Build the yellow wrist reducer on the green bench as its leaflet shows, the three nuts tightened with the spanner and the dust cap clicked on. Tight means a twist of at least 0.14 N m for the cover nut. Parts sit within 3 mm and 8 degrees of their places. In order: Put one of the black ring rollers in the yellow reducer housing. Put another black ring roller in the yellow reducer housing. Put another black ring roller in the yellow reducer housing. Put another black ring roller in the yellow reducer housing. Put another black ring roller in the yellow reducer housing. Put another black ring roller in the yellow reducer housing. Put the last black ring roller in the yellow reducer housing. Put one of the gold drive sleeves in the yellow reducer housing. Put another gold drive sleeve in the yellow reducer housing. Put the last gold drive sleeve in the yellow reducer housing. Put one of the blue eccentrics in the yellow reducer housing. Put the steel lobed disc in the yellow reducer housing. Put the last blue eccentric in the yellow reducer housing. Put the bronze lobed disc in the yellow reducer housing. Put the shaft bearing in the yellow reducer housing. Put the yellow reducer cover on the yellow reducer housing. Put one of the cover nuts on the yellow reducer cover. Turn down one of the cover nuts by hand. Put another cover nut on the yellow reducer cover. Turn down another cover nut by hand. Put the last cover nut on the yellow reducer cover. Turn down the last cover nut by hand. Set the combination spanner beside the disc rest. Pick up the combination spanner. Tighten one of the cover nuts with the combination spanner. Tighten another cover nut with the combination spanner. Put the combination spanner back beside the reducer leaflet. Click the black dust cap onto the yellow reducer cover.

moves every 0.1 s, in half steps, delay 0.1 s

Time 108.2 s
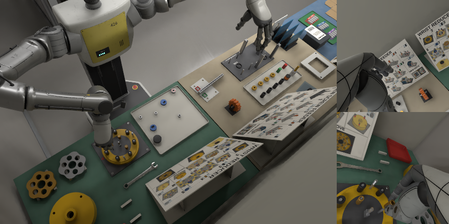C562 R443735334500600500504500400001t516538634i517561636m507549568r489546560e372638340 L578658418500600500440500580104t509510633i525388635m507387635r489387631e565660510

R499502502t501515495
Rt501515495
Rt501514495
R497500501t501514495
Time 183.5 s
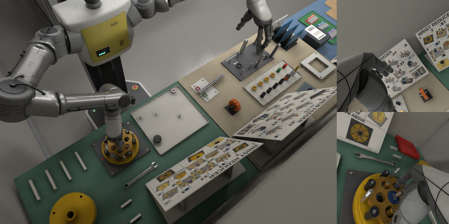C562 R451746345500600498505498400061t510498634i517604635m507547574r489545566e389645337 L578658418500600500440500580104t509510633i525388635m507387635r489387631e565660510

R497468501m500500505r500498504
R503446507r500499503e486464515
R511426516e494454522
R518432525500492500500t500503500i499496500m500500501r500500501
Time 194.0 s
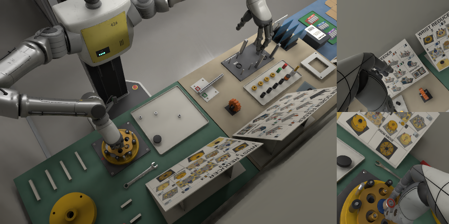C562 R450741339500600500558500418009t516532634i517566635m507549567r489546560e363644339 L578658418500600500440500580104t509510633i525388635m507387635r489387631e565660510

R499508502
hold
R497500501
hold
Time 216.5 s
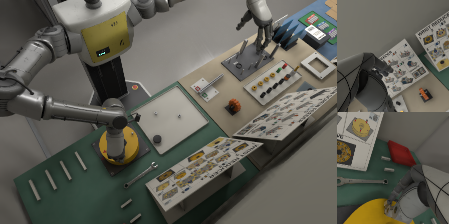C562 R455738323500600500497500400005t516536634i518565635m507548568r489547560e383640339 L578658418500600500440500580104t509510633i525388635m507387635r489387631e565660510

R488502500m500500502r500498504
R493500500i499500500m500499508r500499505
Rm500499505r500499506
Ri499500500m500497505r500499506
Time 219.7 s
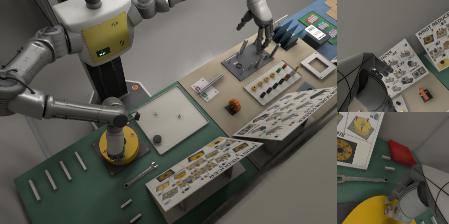C562 R454738323500600500498500400005t516536634i517566636m507547580r489544571e382640339 L578658418500600500440500580104t509510633i525388635m507387635r489387631e565660510

R533500480i500499500e533504499
R543500503
R529496525
R497498531t501506499
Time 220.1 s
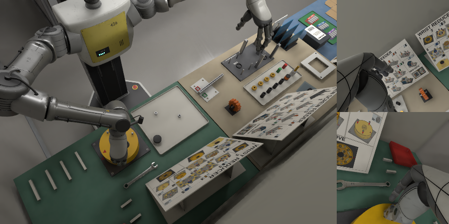C562 R460738323500600500497500400006t516534634i517565636m507547580r489544571e388640339 L579658418500600500440500580104t509510633i525388635m507387635r489387631e565660510

R465498523t500502500i500501500
R453498500
R462500477t500499500i500496499
R495500469
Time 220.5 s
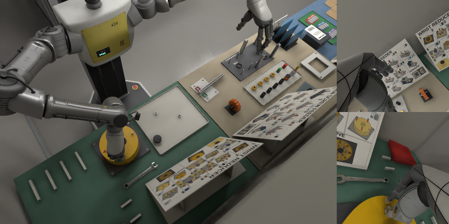C562 R455738324500600500498500400005t516536634i517568636m507547580r489544571e384639339 L578658418500600500440500580104t509510633i525388635m507387635r489387631e565660510

R531500479
R543500503
R531496526t501506499
R499498532t501507499
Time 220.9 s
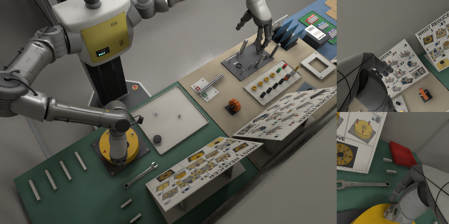C562 R460738323500600500497500400006t516534634i517566636m507547580r489544571e388641339 L579658418500600500440500580104t509510633i525388635m507387635r489387631e565660510

R465498523t501502500
R453498500e467494501
R462500477t500499500
R495498469
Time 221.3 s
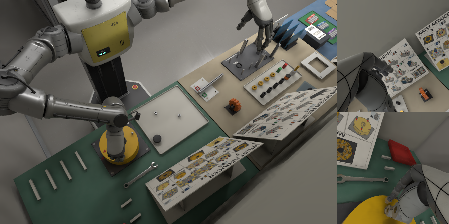C562 R455738324500600500498500400005t516536634i517567636m507547580r489544571e384639339 L578658418500600500440500580104t509510633i525388635m507387635r489387631e565660510

R531500479
R543500503
R531498526
R499498532t501506499
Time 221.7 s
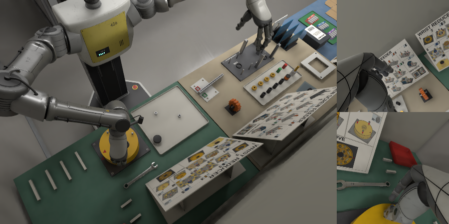C562 R460738322500600500497500400007t516533635i517566636m507547580r489544571e387641339 L578658418500600500440500580104t509510633i525388635m507387635r489387631e565660510

R463498522t500502500
R452498499
R462500477t500499500i499497499
R497500470i500496499
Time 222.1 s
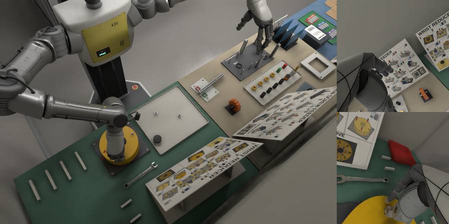C562 R455738324500600500498500400005t516536634i517567636m507547580r489544571e384640339 L578658418500600500440500580104t509510633i525388635m507387635r489387631e565660510

R531500479
R543500503
R529496525t501506499e537494504
R499498532t501507499
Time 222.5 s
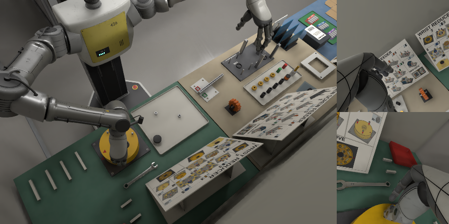C562 R460738323500600500497500400006t516534635i517565636m507547580r489544571e388640339 L579658418500600500440500580104t509510633i525388635m507387635r489387631e565660510

R465498523t501502500
R453498500
R462500477t500499500i499497499
R495498469i500495499
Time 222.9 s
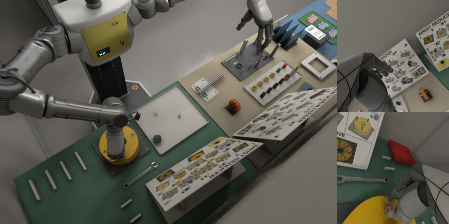C562 R455738324500600500498500400005t516536634i517567636m507547580r489544571e384639339 L578658418500600500440500580104t509510633i525388635m507387635r489387631e565660511

R531500479i500499500
R543500503
R531498526i500501500
R499498532t501506499
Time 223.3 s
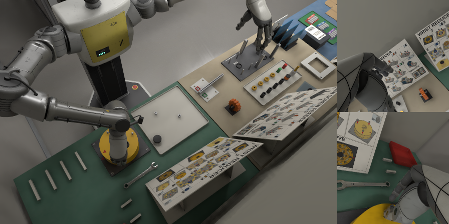C562 R460738322500600500497500400007t516533635i517565636m507547580r489544571e387641339 L578658418500600500440500580104t509510633i525388635m507387635r489387631e565660510

R463498522t500502500
R452498499
R464500478t500499500i499496499
R497498470i500495499e500504500
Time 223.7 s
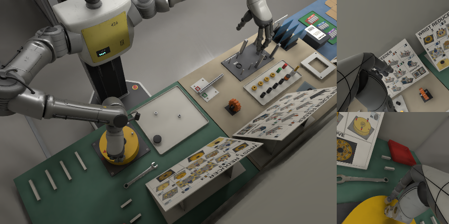C562 R454738323500600500498500400005t516536634i517567636m507547580r489544571e382640339 L578658418500600500440500580104t509510633i525388635m507387635r489387631e565660511

R531498479i500499500e532504501
R543500503
R529498525t501506499
R497500531t501506499
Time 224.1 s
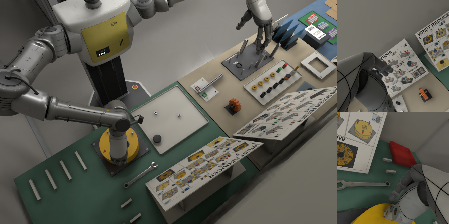C562 R460738322500600500497500400008t516533635i517566636m507547580r489544571e387640339 L578658418500600500440500580104t509510633i525388635m507387635r489387631e565660510

R465498523t500502500
R453498500
R464500478t500499500
R495498469i500495499
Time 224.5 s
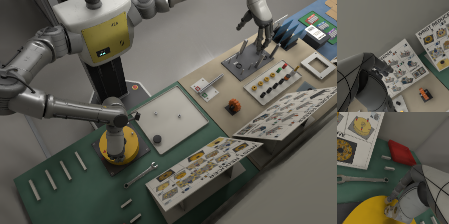C562 R455738324500600500498500400005t516536634i517568636m507547580r489544571e384639339 L578658418500600500440500580104t509510633i525388635m507387635r489387631e565660510

R531498479i500499500
R543500503
R529498525t501506499
R499498532t501506499
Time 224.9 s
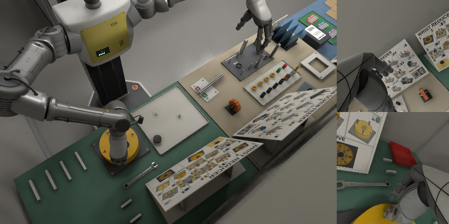C562 R460738322500600500497500400008t516533635i517566636m507547580r489544571e387641339 L578658418500600500440500580104t509510633i525388635m507387635r489387631e565660510

R465498523t500502500
R453498509e468492502
R463500503t500499500
Ri500494498
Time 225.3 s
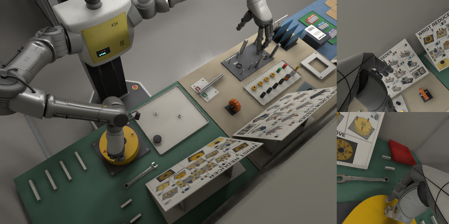C562 R454738326500600500498500400005t516536634i517568636m507547580r489544571e383639340 L578658418500600500440500580104t509510633i525388635m507387635r489387631e565660510

hold
Ri500499500
hold
R498500499
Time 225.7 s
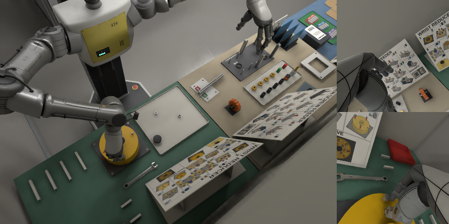C562 R454738326500600500497500400005t516535634i517566636m507547580r489544571e383639340 L578658418500600500440500580104t509510633i525388635m507387635r489387631e565660510

R498500485
R500500469i500500499
R519498472
R539498489i500501500
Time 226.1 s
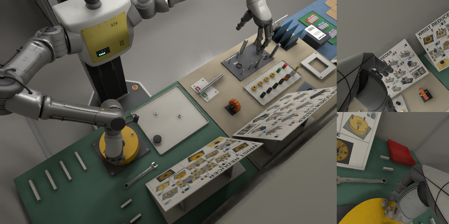C562 R455738321500600500497500400005t516534634i517565635m507547580r489544571e383640339 L578658418500600500440500580104t509510633i525388635m507387635r489387631e565660510

R536498515
R515498533t501508499
R480498530
R453498511t500501500
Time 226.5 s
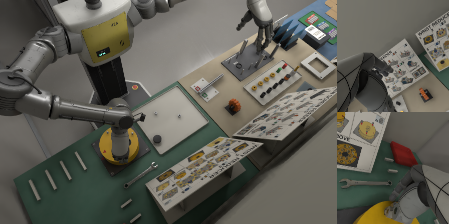C562 R459738325500600500498500400005t516536634i517567636m507547581r489544571e387640339 L579659418500600500440500580104t509510633i525388635m507387635r489387631e565660510

R457500486
R478500470t500499500i500494499
R516498474
R541500490i500499500
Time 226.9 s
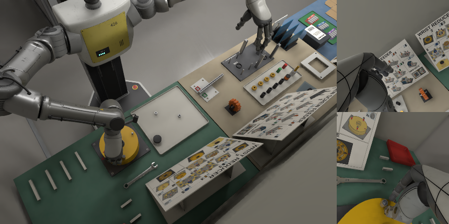C562 R455738321500600500497500400007t516533635i517565636m507547580r489544571e383640339 L578658418500600500440500580104t509510633i525388635m507387635r489387631e565660510

R538498514i500501500e543498503
R518498532t501507499
R480498530
R453498511t500501500
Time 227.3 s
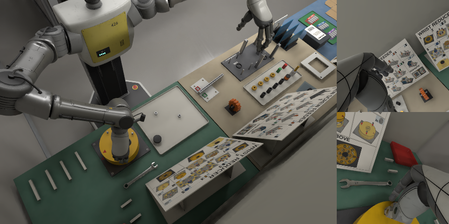C562 R460738325500600500498500400005t516535634i517566636m507547580r489544571e389640339 L579659418500600500440500580104t509510633i525388635m507387635r489387631e565660510

R457498486
R478500470t500499500i500494499
R516500474
R541500490i500499500
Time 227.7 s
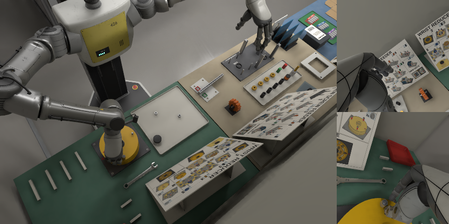C562 R455738321500600500497500400007t516533635i517565636m507547580r489544571e383640339 L578658418500600500440500580104t509510633i525388635m507387635r489387631e565660510

R538498514
R518498532t501508499
R481498531t501504499
R455496513t500501500
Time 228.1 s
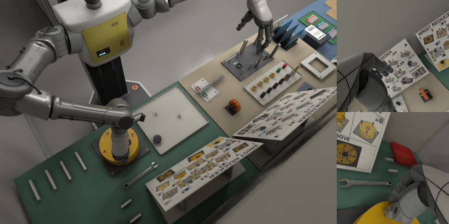C562 R460738325500600500498500400005t516535635i517565636m507547580r489544571e388640339 L579659418500600500440500580104t509510633i525388635m507387635r489387631e565660510

R454498486e468498499
R475500471t500499500i499494498
R515498472
R541500490
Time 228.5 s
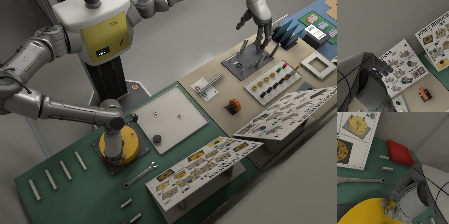C562 R454738321500600500497500400005t516535634i517565635m507547580r489544571e383639339 L578658418500600500440500580104t509510633i525388635m507387635r489387631e565660510

R538500514i500501500
R516498531t502508499
R480498530t501503499
R455496513t500501500
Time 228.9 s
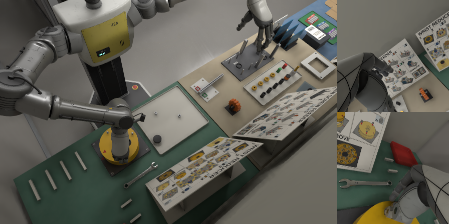C562 R460738325500600500498500400005t516535634i517566635m507547580r489544571e388640339 L579659418500600500440500580104t509510633i525388635m507387635r489387631e565660510

R456500487
R478500470t500499500i500494499
R517500473
R541500490
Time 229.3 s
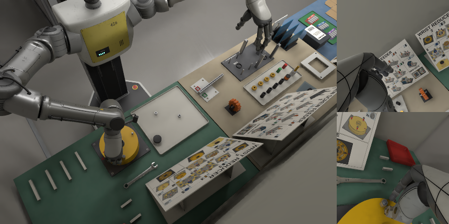C562 R454738321500600500497500400005t516535634i517566635m507547580r489544571e382640339 L578658418500600500440500580104t509510633i525388635m507387635r489387631e565660511

R538498514e543498503
R516498531t502508499e529492506
R480498530
R454498514t500501500
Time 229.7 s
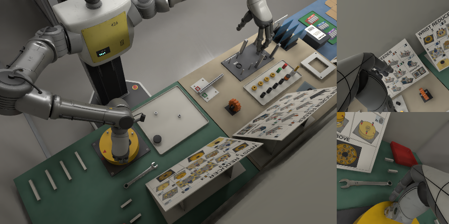C562 R460738325500600500498500400005t516535634i517566635m507547580r489544571e389639339 L579659418500600500440500580104t509510633i525388635m507387635r489387631e565660510

R457498497
R475500487t500499500
R494498487
hold
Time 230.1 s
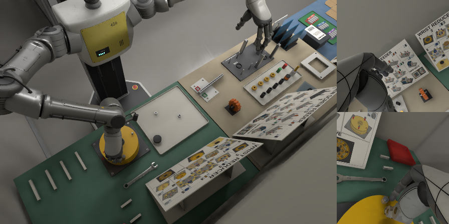C562 R454738324500600500498500400005t516535634i517566635m507547580r489544571e383639339 L578658418500600500440500580104t509510633i525388635m507387635r489387631e565660510

hold
hold
R499480506
R503462514t500498500i500503500
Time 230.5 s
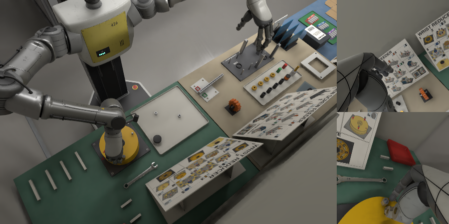C562 R454738323500600500497500400005t516535634i517566635m507547580r489544571e383639339 L578658418500600500440500580104t509510633i525388635m507387635r489387631e565660510

R518460539500498500500t499495500i499505500
R535470566
R547484585e571482515
R551494594500498500500i500501500e585484518
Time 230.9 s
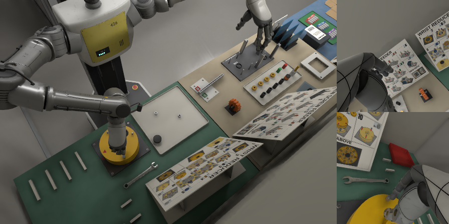C562 R461731335500600500498500400012t515531634i516570635m507547581r489544571e390634342 L578658418500600500440500580104t509510633i525388635m507387635r489387631e565660510

R550498596e588490521
R548498594e588494525
R548498594502498501500e588498528
R548500594e590500533
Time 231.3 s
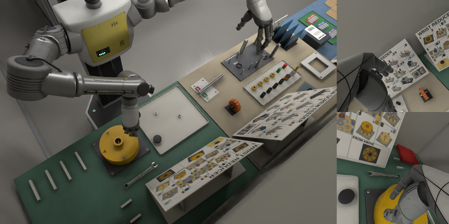C562 R470731353500600500499500400012t515530634i516570635m507547581r489544571e404632346 L578658418500600500440500580104t509510633i525388635m507387635r489387631e565660510

R551500594501498498500
R549500593501498498500
R546504591
R543514584500498500500
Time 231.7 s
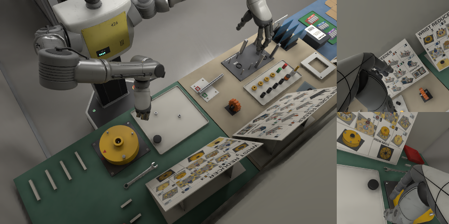C562 R481731373500600500500500400012t515530634i516570635m507547581r489544571e422632354 L578658418500600500440500580104t509510633i525388635m507387635r489387631e565660510

R533534565
R521552543
R508556521
R500548507e527530505
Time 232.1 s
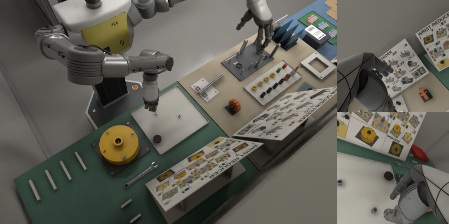C562 R488739385499600499501499400012t515530634i516570635m507547581r489544571e438637362 L578658418500600500440500580104t509510633i525388635m507387635r489387631e565660510

R497528501
hold
R497498501
hold
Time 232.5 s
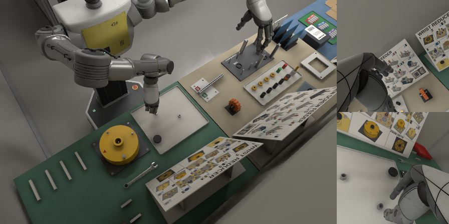C562 R488744385500600500501500400012t515530634i516570635m507547581r489544571e441641363 L578658418500600500440500580104t509510633i525388635m507387635r489387631e565660510

R498500499
R502510497
R506522494501500498500
R505530496
R503534499
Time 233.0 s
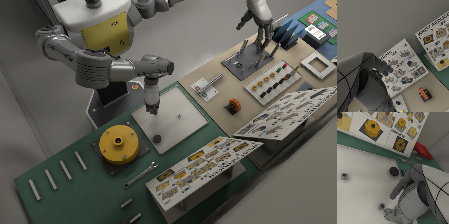C562 R489747385500600500501500400012t515530634i516570635m507547581r489544571e442643363 L578658418500600500440500580104t509510633i525388635m507387635r489387631e565660510

R500532500
R498528499500500500500
R497516501
hold
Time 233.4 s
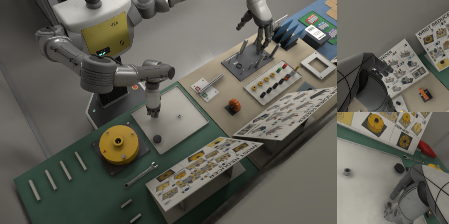C562 R490753384500600500501500400012t515530634i516570635m507547581r489544571e445648362 L578658418500600500440500580104t509510633i525388635m507387635r489387631e565660510

hold
Rt500502500i500499500
Rt501505500i500496500
Ri500496500
Rt501504500i501495500
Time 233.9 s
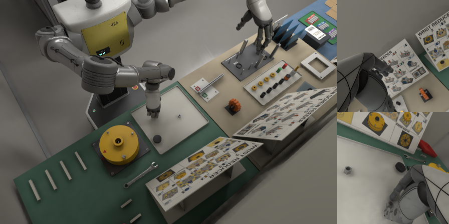C562 R490754384500600500501500400008t516533634i516568635m507547580r489544571e445648362 L578658418500600500440500580104t509510633i525388635m507387635r489387631e565660510

Rt501504500i501495500
Ri500495500
Rt501504500i500495500
R497500501t500503499i500497499m500500499
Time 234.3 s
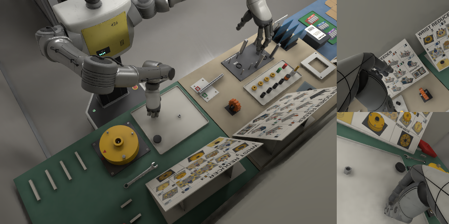C562 R490754384500600500501500400002t516537634i517564636m507547580r489544571e445648362 L578658418500600500440500580104t509510633i525388635m507387635r489387631e565660510

Rt500507497i501493497m500500497r500500498
Rt501511496i502489496m500500496r500500497
R497496501t501511496i502490496r500500497
R497480501t501511497m500500497r500500497
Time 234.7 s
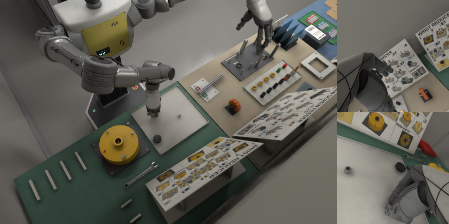C562 R490754384500600500501500400001t516538634i517562635m507547577r489544569e445648362 L578658418500600500440500580104t509510633i525388635m507387635r489387631e565660510

R497458501t500510497m500500497r500500497
R496432500t500510497i501490497m500500497r500500497
R493414496t500510497m500500497r500501497
R480410479t500510497m500500497r500501497
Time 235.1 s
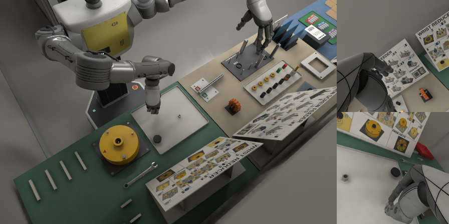C562 R489742384500600500501500400001t517538634i517562635m507547573r489544565e440640362 L578658418500600500440500580104t509510633i525388635m507387635r489387631e565660510

R465422458t501510497m500500497r500501497
R450452435t501510497m500500497r500501497
R440480422500498500500t500510497m500500497e416482456
R434494416t500510497m500501498r500501499e412492456
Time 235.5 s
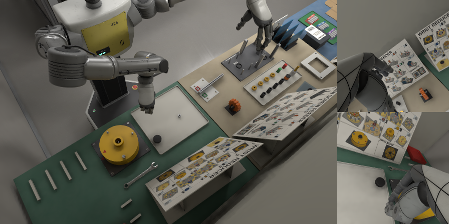C562 R482731374501600500501500400001t517538634i517562635m507547570r489545561e427633357 L578658418500600500440500580104t509510633i525388635m507387635r489387631e565660510

R436498417t500510497m500501498e411498458
R436500420t500510497e413504462
R440502426499498502500t500510497e418504469
R454510444t500510497
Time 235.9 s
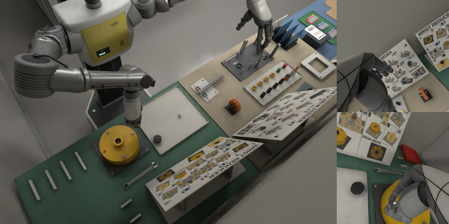C562 R469731356501600501503501400001t517538634i517562635m507548568r489546561e408631348 L578658418500600500440500580104t509510633i525388635m507387635r489387631e565660510

R473518467500500500500t500510497
R488514486t500510497
Rt500510497
Rt500510497
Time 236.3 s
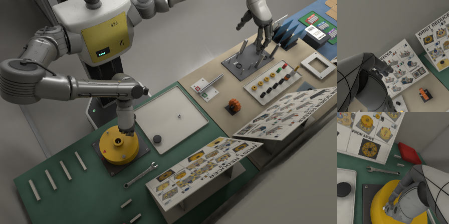C562 R464734350500600501503501400001t517538634i517562635m507548568r489546561e400633344 L578658418500600500440500580104t509510633i525388635m507387635r489387631e565660510

Rt500510497
Rt500510497
R497504501t500510497
R497508501t500510497
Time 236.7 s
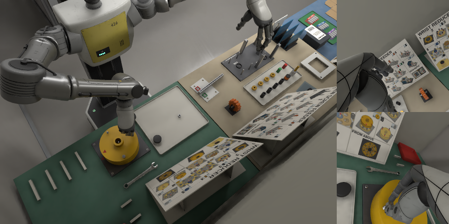C562 R464734350500600501503501400001t517538634i517562635m507548568r489546561e400633345 L578658418500600500440500580104t509510633i525388635m507387635r489387631e565660510

R496510502t500510497
R496510502t500510497
R497510501t500510497
R497508501t500510497i502489496
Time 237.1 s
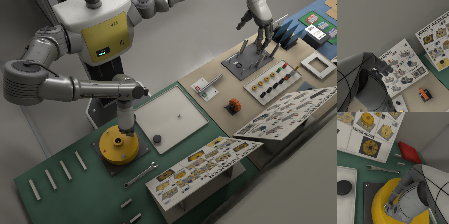C562 R464736350500600500503500400001t517538634i517562635m507548568r489546561e401635344 L578658418500600500440500580104t509510633i525388635m507387635r489387631e565660510

R497504501t500510497
Rt500507498i502492497
Rt500503499i500497499
R496500500t500499500i499500500
